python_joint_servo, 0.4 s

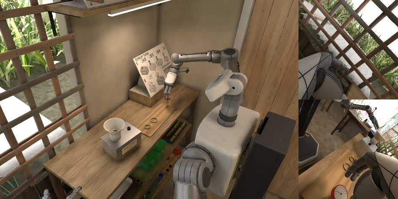R joints 87 87 -90 96 143 -69 -92, 564 -397 934, 13 5 -99, -24 97 2, 60, tips 12 13 134, 25 89 136, 7 89 135, -11 43 71. L joints -25 43 43 135 72 -49 83, 448 515 987, 66 -72 -21, -70 -70 16, 104, tips 9 10 133, 25 -112 135, 7 -113 135, -11 -113 131. Torso joints 623. Base. Camera -96 691 1728, 51 -66 -56, -79 -61 1
right.servo_j([1.523, 1.519, -1.572, 1.678, 2.500, -1.207, -1.612])
right.gripper.move(0.060)
right.move_thumb(0.012, 0.013, 0.134)
right.move_index(0.025, 0.089, 0.136)
right.move_middle(0.007, 0.089, 0.135)
right.move_ring(-0.011, 0.043, 0.071)
left.servo_j([-0.445, 0.753, 0.744, 2.356, 1.261, -0.859, 1.451])
left.gripper.move(0.104)
left.move_thumb(0.009, 0.010, 0.133)
left.move_index(0.025, -0.112, 0.135)
left.move_middle(0.007, -0.113, 0.135)
left.move_ring(-0.011, -0.113, 0.131)
torso.move(0.623)
base.move(0.000, 0.000, 0.000)

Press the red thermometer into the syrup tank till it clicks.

right.servo_j([1.509, 1.508, -1.568, 1.663, 2.502, -1.209, -1.633])
right.move_thumb(0.013, 0.013, 0.134)
right.move_middle(0.007, 0.090, 0.135)
